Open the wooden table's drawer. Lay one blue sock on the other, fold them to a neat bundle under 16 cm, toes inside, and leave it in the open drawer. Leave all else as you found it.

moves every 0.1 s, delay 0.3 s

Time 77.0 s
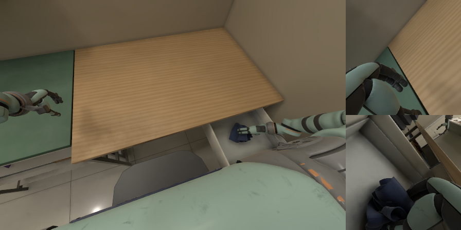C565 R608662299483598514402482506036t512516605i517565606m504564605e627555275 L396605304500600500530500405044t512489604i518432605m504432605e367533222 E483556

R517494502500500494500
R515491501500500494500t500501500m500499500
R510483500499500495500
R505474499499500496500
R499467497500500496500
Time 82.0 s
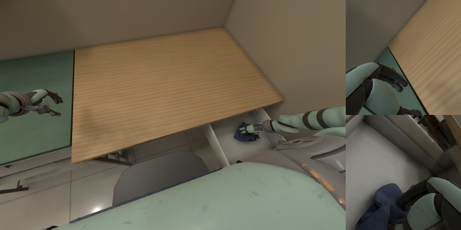C565 R612664299511599504402510516026t513520605i517558605m504559605e627549276 L396605304500600500530500405044t512489604i518432605m504432605e368533222 E483556

R515500505t500499499
R516500505500501500500
R516500505
R515500505
R515500505t499498500
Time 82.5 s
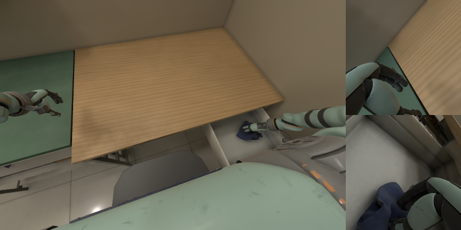C565 R618664302510599504402510516025t513521605i517558605m504559605e627550276 L396605304500600500530500405044t512489604i518432605m504432605e368533222 E483556

R514500505
R510500503t499498501
R507500502
Rt500498501
hold
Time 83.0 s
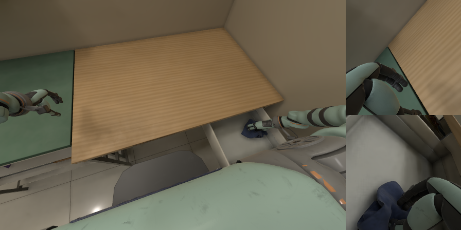C565 R626664305510599504402510517026t513521604i517558605m504559605e627553277 L396605304500600500530500405044t512489604i518432605m504432605e368533222 E483556

hold
R502498499501500499500t500497500
R504495500
R504488500
R503481499
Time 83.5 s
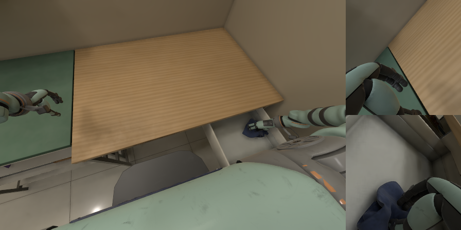C565 R627664305511599504402510517026t513520604i517558605m504559605e627554277 L396605304500600500530500405044t512489604i518432605m504432605e368533222 E483556

R501473498t500499501
R498467497500499501500t500497500i500504500m500503500
R497462496t500492500i500510500m500509500
R497458495500500502500t500487499i500515500m500514500
R496457495t500487500i500514500m500514500
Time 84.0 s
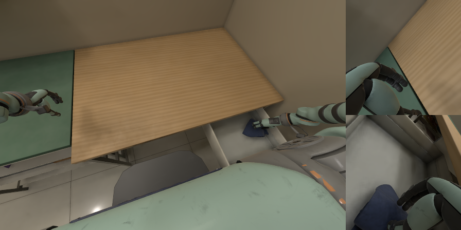C565 R629655305512599505402511517029t512518605i517558605m504559605e627546276 L396605304500600500530500405044t512489604i518432605m504432605e367533222 E483556

R496457495500500502500
R497457495500500503500
R497459495500500503500
R497468496
R498479497
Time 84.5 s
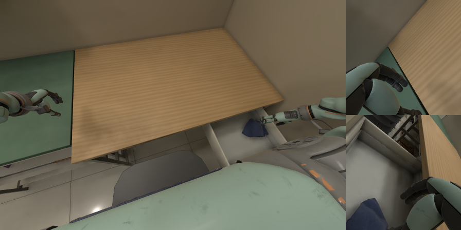C565 R627632303509599505402508516059t512504605i518575605m503575605e624526273 L396605304500600500530500405044t512489604i518432605m504432605e367533222 E483556

R500489498501500501500
hold
R500499499
hold
hold
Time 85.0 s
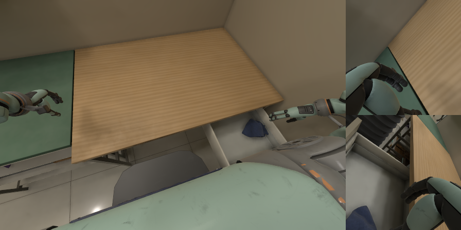C565 R626620302507600506402506517061t512503605i518575605m503576605e620514270 L396605304500600500530500405044t512489604i518432605m504432605e368533222 E483556

hold
hold
hold
hold
hold
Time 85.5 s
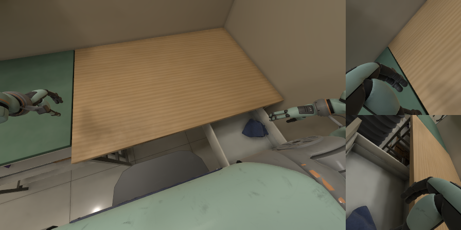C565 R626620302507600506402506517061t512503605i518575605m503576605e620514270 L396605304500600500530500405044t512489604i518432605m504432605e367533222 E483556

hold
hold
hold
hold
hold
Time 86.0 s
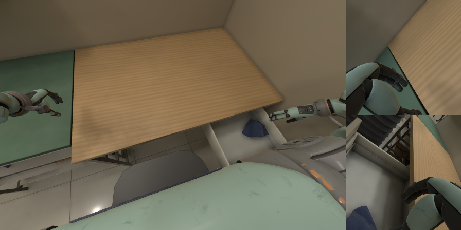C565 R626620302507600506402506517061t512503605i518575605m503576605e620514270 L396605304500600500530500405044t512489604i518432605m504432605e367533222 E483556

done
